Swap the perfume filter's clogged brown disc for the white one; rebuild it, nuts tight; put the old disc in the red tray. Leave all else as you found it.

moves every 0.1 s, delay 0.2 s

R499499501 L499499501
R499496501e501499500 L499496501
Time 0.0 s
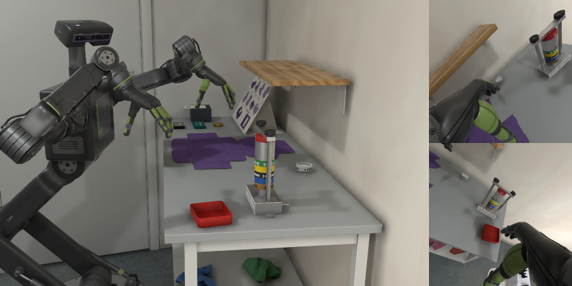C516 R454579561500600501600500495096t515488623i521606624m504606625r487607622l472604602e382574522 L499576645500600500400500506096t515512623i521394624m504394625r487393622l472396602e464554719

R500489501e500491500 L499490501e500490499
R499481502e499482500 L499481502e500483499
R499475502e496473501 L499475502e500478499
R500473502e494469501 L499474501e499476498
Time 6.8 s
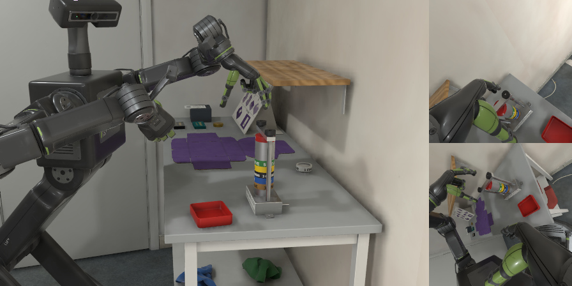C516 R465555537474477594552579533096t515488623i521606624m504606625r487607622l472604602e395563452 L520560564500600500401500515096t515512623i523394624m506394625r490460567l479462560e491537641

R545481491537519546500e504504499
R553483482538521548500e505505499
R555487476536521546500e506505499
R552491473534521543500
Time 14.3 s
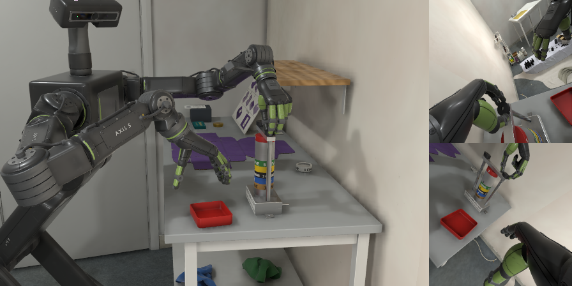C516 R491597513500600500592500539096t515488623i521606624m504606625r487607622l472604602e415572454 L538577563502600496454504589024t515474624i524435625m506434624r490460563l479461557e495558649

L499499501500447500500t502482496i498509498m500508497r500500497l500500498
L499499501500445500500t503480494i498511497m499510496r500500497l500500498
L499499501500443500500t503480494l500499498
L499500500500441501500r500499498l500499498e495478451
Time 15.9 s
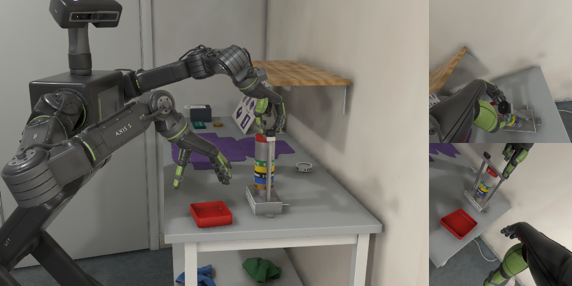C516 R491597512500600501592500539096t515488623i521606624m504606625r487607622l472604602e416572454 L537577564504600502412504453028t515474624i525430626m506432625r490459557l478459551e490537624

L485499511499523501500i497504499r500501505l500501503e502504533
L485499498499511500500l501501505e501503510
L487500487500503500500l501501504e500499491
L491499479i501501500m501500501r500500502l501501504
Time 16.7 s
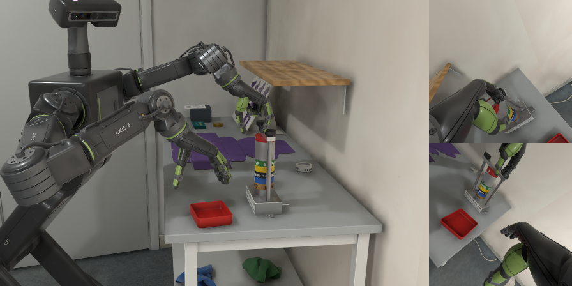C516 R491597513500600500592500539096t515488623i521606624m504606625r487607622l472604602e415572455 L527576559504600500401504489035t515480624i523428625m506432624r490460564l478461559e491536633

L516501496m500494501r500499502
L513499506m500495501
L508498515m500499500
L504498522
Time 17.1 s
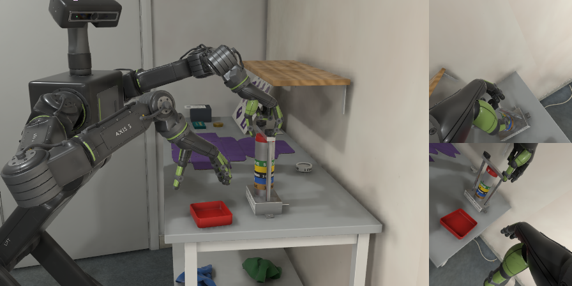C516 R491597512500600501592500539096t515488623i521606624m504606625r487607622l472604602e416572455 L533577555504600500401504489038t515480624i524427625m506426625r490460566l478461559e491537628

L500498528m499503499e501498524
L494499530m498506499e500496526
L489499526i499501500m498508499
L486499517i498507500m499503500
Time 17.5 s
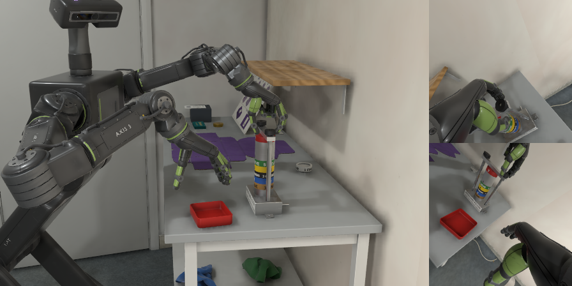C516 R491597512500600500592500539096t515488623i521606624m504606625r487607622l472604602e416573454 L535577563504600500401504490042t515480624i525423625m507423626r490459566l478461559e491537636

L484499507i498508500m501500500
L484499496i499506499m501499500
L487499487
L491499479i501502500
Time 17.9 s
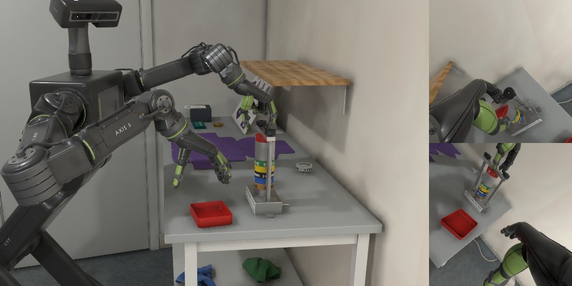C516 R491597513500600500592500539096t515488623i521606624m504606625r487607622l472604602e415572454 L530577569504600500401504489038t515480624i523427626m506428625r490459566l478461559e491536643

L497499475
L504500475i502496501
L509500478m501496501
L515502485i500497500m501493502
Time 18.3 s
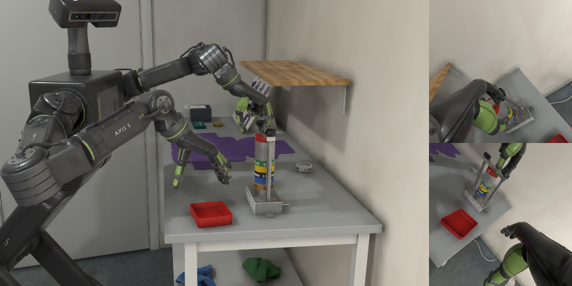C516 R491597513500600500592500539096t515488623i521606624m504606625r487607622l472604602e415572455 L527576561504600500401504489034t515480624i523430625m506432624r490459566l478461559e491536636

L517502495i500498500m500492502
L514500506m500494502
L508497515m500500501
L503497522m500502500e501497520
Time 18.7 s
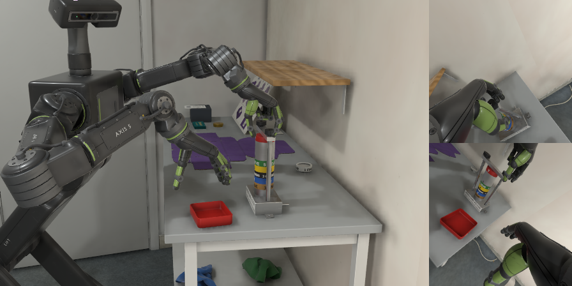C516 R491597512500600501592500539096t515488623i521606624m504606625r487607622l472604602e416573455 L534577555504600500401504489039t515480624i524427625m506424626r490459566l478461559e491537629

L499499527m499504499
L494499529m498507498
L490499525m498508498
L486499518i498507499m499503499
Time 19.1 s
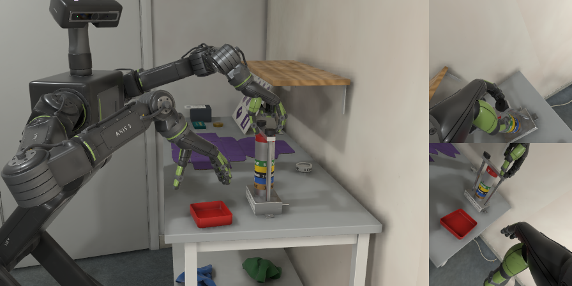C516 R491597513500600500592500539096t515488623i521606624m504606625r487607622l472604602e416572454 L535577565504600500401504489042t515480624i525421626m506425626r490459566l478461559e491537639

L484499507i499508499m500499500
L484499496i499507499
L487499487i500504500
L490499479
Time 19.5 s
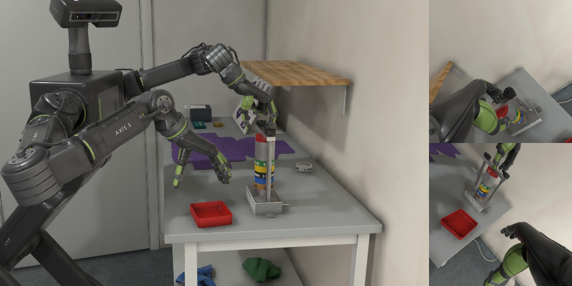C516 R491597513500600500592500539096t515488623i521606624m504606625r487607622l472604602e415572454 L529577569504600500401504489038t515480624i523427625m506427625r490459566l478461559e491536643

L496499473
L504500474i502496501
L510500478i501496500
L515502485i500497500m502493502e498501483
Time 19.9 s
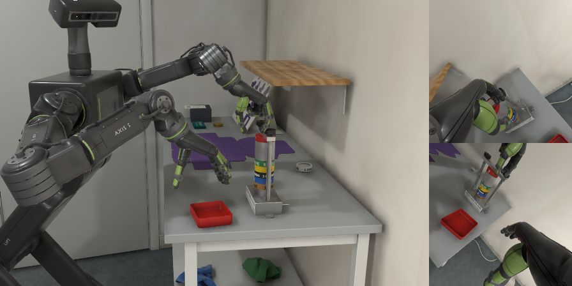C516 R491597513500600500592500539096t515488623i521606624m504606625r487607622l472604602e415572455 L527576561504600500401504488034t515480624i523431625m505432623r490459566l478461559e491536636

L517502496m502492503e499500492
L514500507m501493502
L509498515m500499500
L504498522m499502499
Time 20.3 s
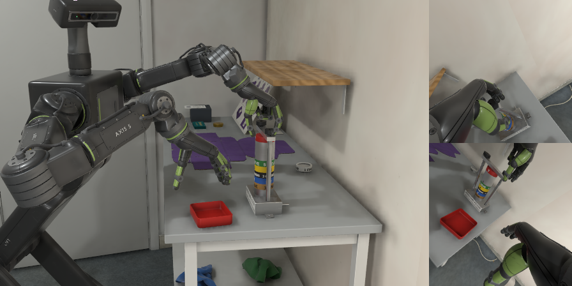C516 R491597512500600501592500539096t515488623i521606624m504606625r487607622l472604602e416572455 L533577555504600500401504489039t515480624i524427625m507425626r490459566l478461559e490536628

L501498523
Lm498507499
L497499505m498507499
Lm499507499
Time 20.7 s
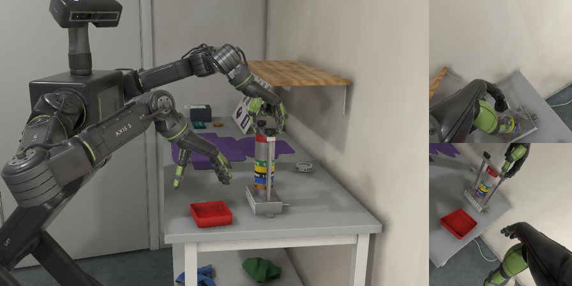C516 R491597513500600500592500539096t515488623i521606624m504606625r487607622l472604602e415572454 L536577562504600500401504489041t515480624i524425625m507422626r490459566l478461559e491537635

hold
Li499504500m500507498
L496499507
L493499517m500508498
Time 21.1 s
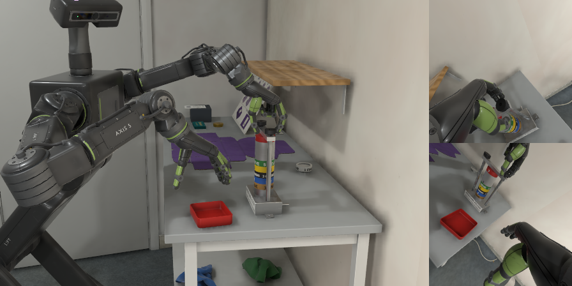C516 R491597513500600500592500539096t515488623i521606624m504606625r487607622l472604602e415572454 L536577562504600500401504489041t515480624i524424625m506424626r490459566l478461559e491537636

L489499521i499506499
L486499517m501501500
L484499507i499509499m501496501
L484499496i500506499
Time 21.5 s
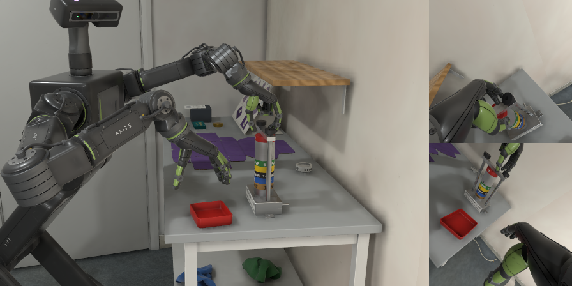C516 R491597513500600500592500539096t515488623i521606624m504606625r487607622l472604602e415572454 L532577569504600500401504489036t515480624i523426625m506431624r490459566l478461559e492537643

L487499486m500497501e498494487
L491499478i501501500e498495479
L497499474i501497501m500499500
L504500474i502494502
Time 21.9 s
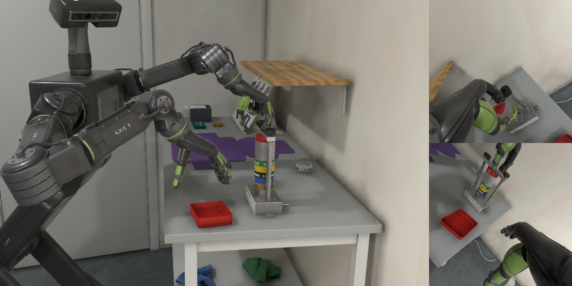C516 R491597513500600500592500539096t515488623i521606624m504606625r487607622l472604602e415572454 L527577565504600500401504489034t515480624i522434624m506427625r490459566l478461559e491535639

L510501478i501496501
L516502485i500497500m501492503
L517502496m501490503
L514501507m501492502
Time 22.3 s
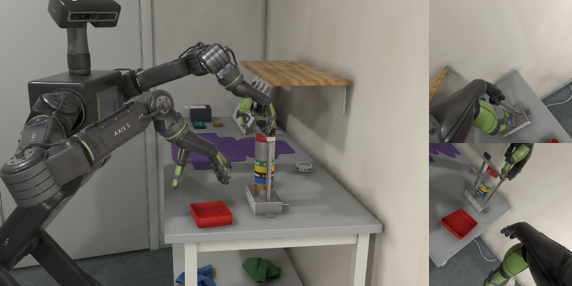C516 R491597512500600500592500539096t515488623i521606624m504606625r487607622l472604602e415573455 L529576556504600500401504489034t515480624i524428626m506433623r490459566l478461559e490536630

L509498517m500498500
L503498523m499502499
L498498527m499504499
L494499527m498507499e500497524
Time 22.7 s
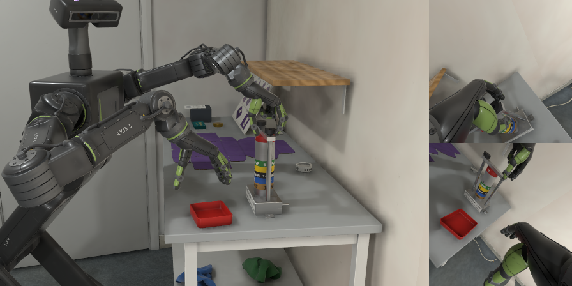C516 R491597513500600500592500539096t515488623i521606624m504606625r487607622l472604602e416573455 L535577558504600500401504489041t515480624i524427625m508421626r490459566l478461559e491537631

L490499523m499507499
L486498517i499507500m500502500
L484499507i499508499m500499500
L484499495i499506499
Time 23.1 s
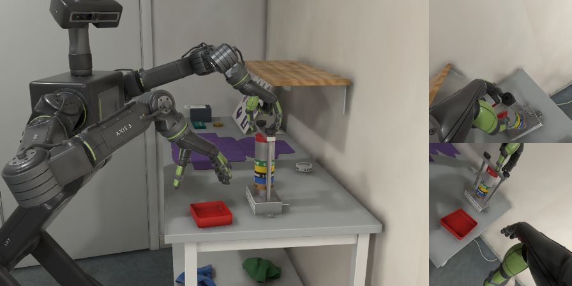C516 R491597513500600500592500539096t515488623i521606624m504606625r487607622l472604602e416573454 L533577569504600500401504489040t515480624i524422626m506428625r490459566l478461559e491536642

L487499486m500499500
L491499478
L497499473
L504500474i502495501
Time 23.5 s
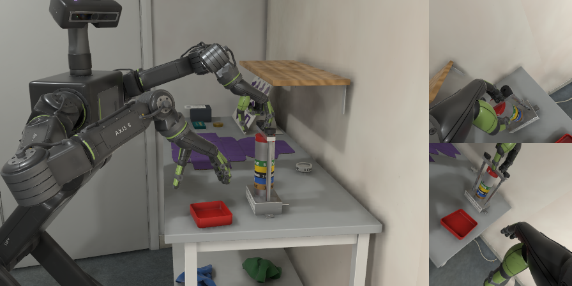C516 R491597513500600500592500539096t515488623i521606624m504606625r487607622l472604602e415573455 L527577566504600500401504488036t515480624i522432624m506427625r490459566l478461559e491536641

L511501477i502495501
L516502485i501497501m502492503
L517502496m502491503
L514501507m501493502
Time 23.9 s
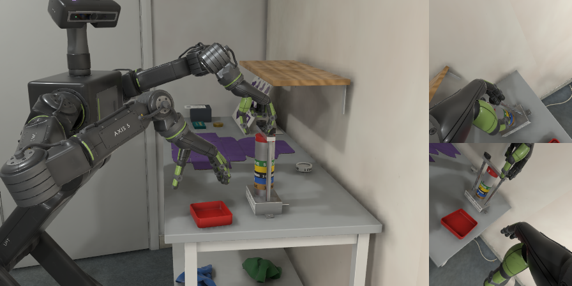C516 R491597512500600500592500539096t515488623i521606624m504606625r487607622l472604602e415573455 L529576555504600500401504489035t515480624i524428625m506431624r490459566l478461559e490536630

L509498517m499500500
L503497523m499502499e502498519
L498498525m499506498e501497523
L493499525m499507498e501499523
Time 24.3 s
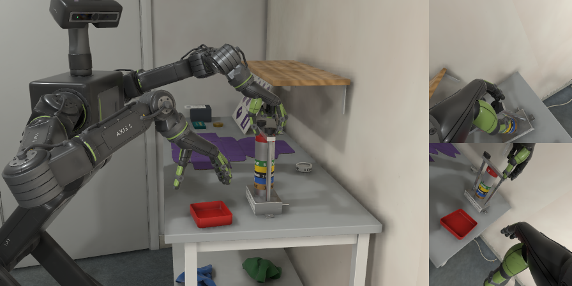C516 R491597513500600500592500539096t515488623i521606624m504606625r487607622l472604602e416573455 L535577559504600500401504489041t515480624i524427626m507421627r490459566l478461559e491537631

L490500522i499503499m500506498e500499521
L487499515i499506499m500501500
L485499505i499506499m500499501
L484499496i500504499
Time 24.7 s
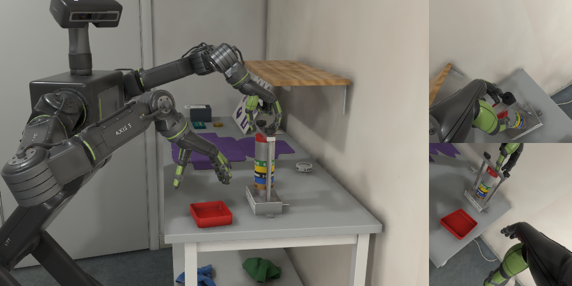C516 R491597513500600500592500539096t515488623i521606624m504606625r487607622l472604602e415572454 L533577569504600500401504489039t515480624i524424626m506428624r490459566l478461559e491536642

L487499487
L491499479
L498499475i501497501
L505500475i501495502
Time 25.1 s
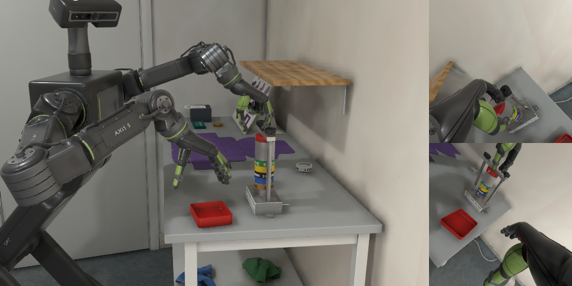C516 R491597513500600500592500539096t515488623i521606624m504606625r487607622l472604602e415572454 L527576566504600500401504489035t515480624i523432624m506427625r490459566l478461559e491536641

L510501479m501495501
L516502487i500498500m501491502
L517502497m501491502
L514501507m501493502
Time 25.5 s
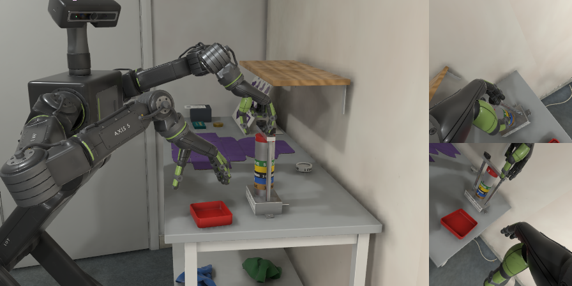C516 R491597512500600500592500539096t515488623i521606624m504606625r487607622l472604602e415572455 L529576555504600500401504489036t515480624i524427626m506431624r490459566l478461559e490536630

L508498516m500498501
L503498522m500502500e501497519
L503498521
L507498512m499507498
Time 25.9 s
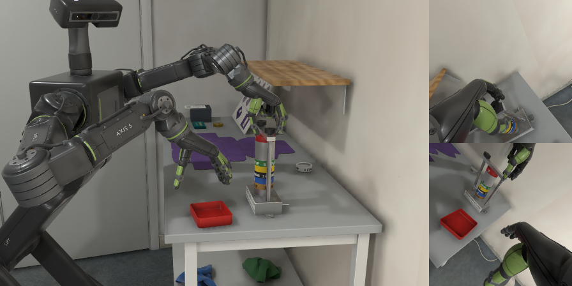C516 R491597513500600500592500539096t515488623i521606624m504606625r487607622l472604602e416572454 L535577560504600500401504489041t515480624i524427625m507421627r490459566l478461559e491536634

L507499504
L504500501
Lm500500501
hold
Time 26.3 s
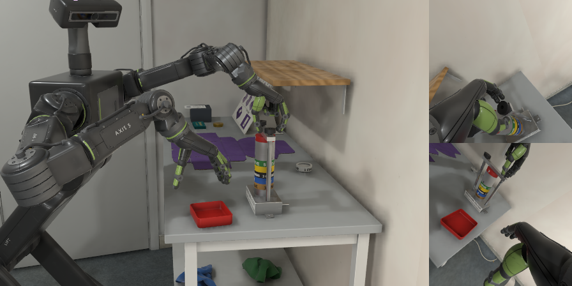C516 R491597513500600500592500539096t515488623i521606624m504606625r487607622l472604602e415572454 L538577563504600500401504489038t515480624i524426625m506427625r490459566l478461559e491537636

Lt500496500i500504500m500504500
Lm500506499
Lt500496500i500504500m500506499
Lt500496500i500504500m500505500
Li500504500m500504500
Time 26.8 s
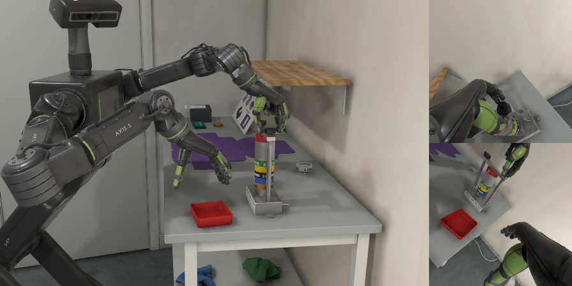C516 R491597513500600500592500539096t515488623i521606624m504606625r487607622l472604602e415572455 L538577563504600500401504489032t515477624i524430625m506431625r490459566l478461559e491537636

Lt500501500i500504500m500499500
Li500505500
L499499501t501493499i500502500m500503499r500500499
Lt501488498i499504499m500507499r500500497l501500497
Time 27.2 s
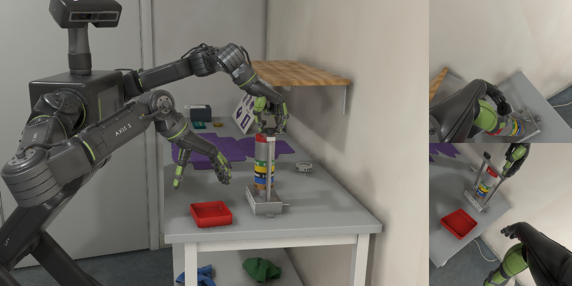C516 R491597513500600500592500539096t515488623i521606624m504606625r487607622l472604602e415572455 L538577563504600500401504489028t515476624i524434625m506434625r490459566l478461559e491537636

Lt501491499i499502499m500505499
Lt501491498i499504498r500500497
Lt501490497i499505498m500505498r500500497l501500498
L499498501t501489497i499506498r500500497l501499498
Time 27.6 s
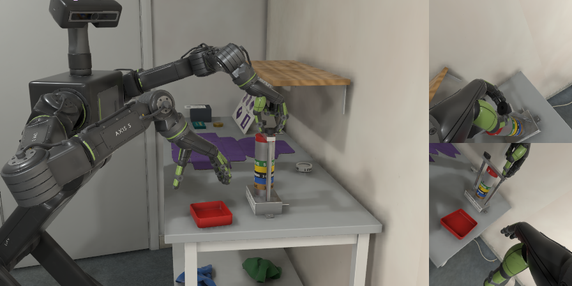C516 R491597513500600500592500539096t515488623i521606624m504606625r487607622l472604602e415572455 L538577563504600500401504489025t515474624i524434626m506435625r490460564l479461557e491537635

L499496501r500500497l500500498
L499495501m500505498r500500497l500500498
L499496501t500489498i499505499l500500498
Lr500499497l500499498
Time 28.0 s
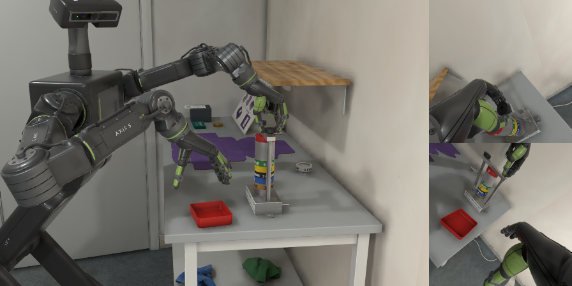C516 R491597513500600500592500539096t515488623i521606624m504606625r487607622l472604602e415572454 L538576563504600500401504489025t515474624i524434625m506435625r490460560l479460554e491536635

hold
hold
L499497501r500499499l500499499
L498494501
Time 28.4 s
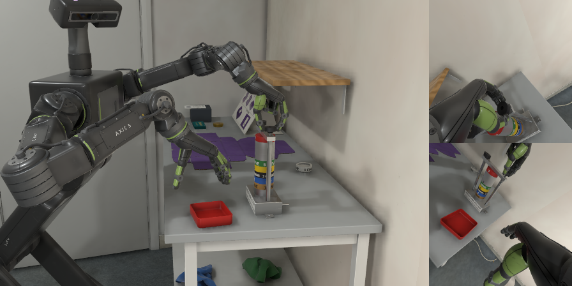C516 R491597513500600500592500539096t515488623i521606624m504606625r487607622l472604602e415572454 L538575563504600500401504489025t515474624i523434625m506435625r490459557l479459552e491536635

L497491502
L494490505r499499499
L484492510
L474496516
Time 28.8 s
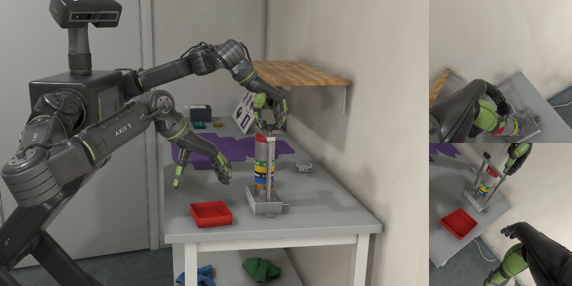C516 R491597513500600500592500539096t515488623i521606624m504606625r487607622l472604602e415572454 L538574563504600500401504489025t515474624i523434625m506435625r490458557l478459551e491535635

L464498521
L459499524t501487497m500507498e497494525
L459503523t501485496i500506498m500507497r500499500e496494523
L464509520t501484495i499507498m499508497
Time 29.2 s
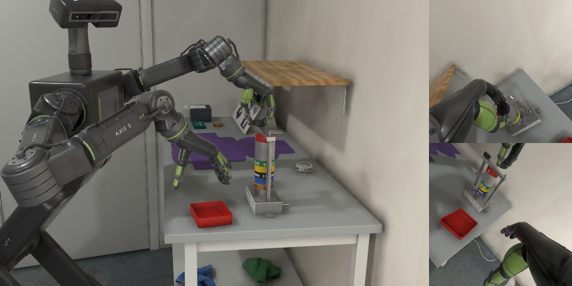C516 R491597513500600500592500539096t515488623i521606624m504606625r487607622l472604602e415572454 L528572569504600500401504489025t515474624i523434625m506435625r490458556l478458551e490534643

L473521515i499507498
L482532510t501484496
L488542508m500508497
L491547506501500500500t500490498i499504499m500506498
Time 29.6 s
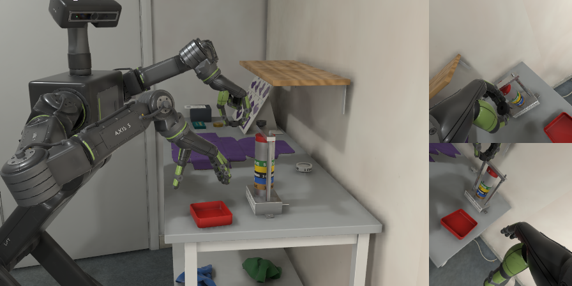C516 R491597513500600500592500539096t515488623i521606624m504606625r487607622l472604602e415572454 L513576577505600500401505489024t515474624i524434625m506435625r490457556l478458551e490534652

L492549505e506522499
L492548505
L492548505
L492549505
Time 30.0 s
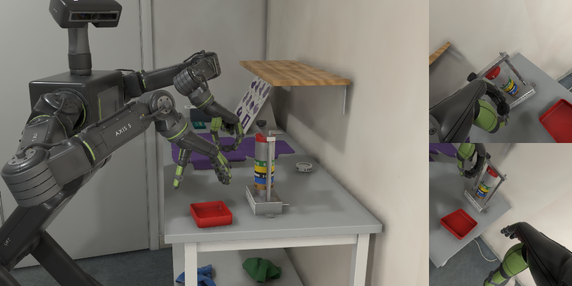C516 R491597513500600500592500539096t515488623i521606624m504606625r487607622l472604602e415572454 L508599580504600501401504489025t514474624i523434625m505435625r490457556l478458551e493546653

L492549505e503527496
Re500497500 L493548505e502526496
L495543504e502525495
L497535502t500488497i500505499
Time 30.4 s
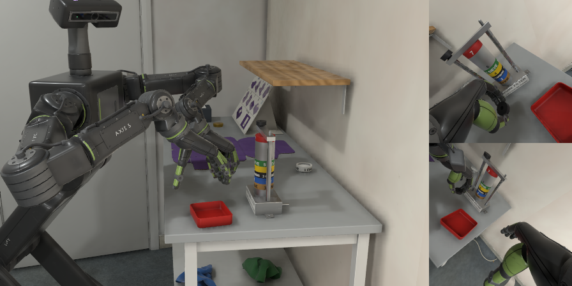C516 R491597513500600500592500539096t515488623i521606624m504606625r487607622l472604602e416573455 L505619581504600500401504489025t514474624i523434625m505435625r490457556l478458551e494556652

L498526501t500487497
L500514501500500499500
L500506501t501487497
hold
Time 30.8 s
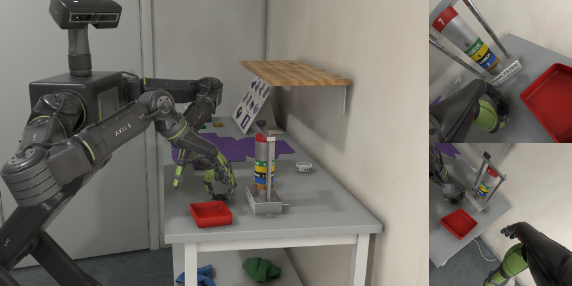C516 R491597513500600500592500539096t515488623i521606624m504606625r487607622l472604602e415572454 L503635582504600500401504489025t514474624i524434625m505435625r490457556l478458551e494565651

Lt502486497i499506499m500508497
Lt502484496m500509497
Lt502488497i499505498m500507497
Lt500496499i500502499m500502499
Lt500501500i500499500m500499500
Lt500503500i500497500m500497500
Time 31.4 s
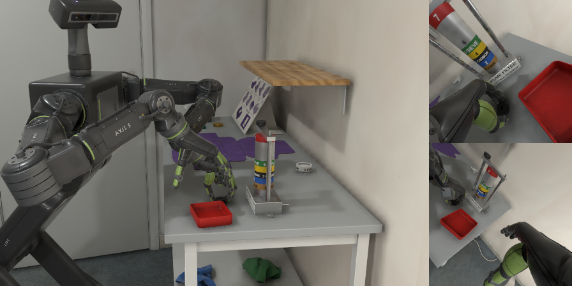C516 R491597513500600500592500539096t515488623i521606624m504606625r487607622l472604602e416572454 L504636582505600500401505489024t514474624i524435625m505435625r490457556l478458551e494566650

Lt500505500i500495500m500495500
Lt501506500i500494500m500494500r500502503l500500503
Lt502507501r500501503l500501503
Lt502507501i500498500m501498500r500502506l501502506
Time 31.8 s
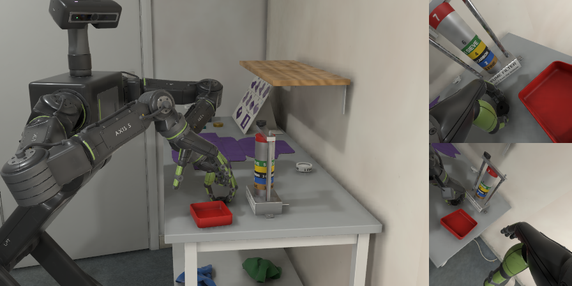C516 R491597513500600500592500539096t515488623i521606624m504606625r487607622l472604602e415572454 L504636582505600500401505489029t513475624i524431625m506431625r490457556l478458551e494566650

L498499501t502507501r500500504l500501503
L498491501t502507501r500500504l500500503
L499482501500501500500t501508501i500499500m500499500r500500502l500500502
L500478502500503500500t500501500r500500502
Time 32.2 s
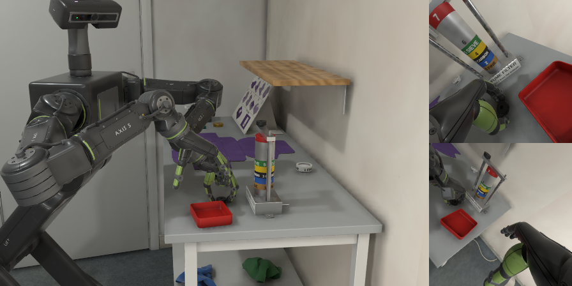C516 R491597513500600500592500539096t515488623i521606624m504606625r487607622l472604602e415572454 L503636582504600500401504489039t515481624i524427625m506427625r490459562l478460556e494566651

L500478502500506500500t499497500e499482509
L501470502500512500500r500501501l501500501e497475515
L503459502500518500500r500501501e494471525
L504454503500520500500e490470529
